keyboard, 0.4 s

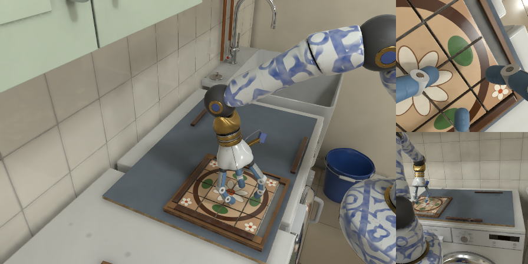R 125 581 609, 27 95 -14, 0 -15 -99, 55, tips 0 -35 146, 31 18 146, -31 18 147. Base. Camera 651, 1 55 83, 100 -2 0

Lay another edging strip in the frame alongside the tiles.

> d46 r17 w52 i2 e13 j3 x13 thumb 0 2 -1 index -2 -2 0 middle 2 -2 0
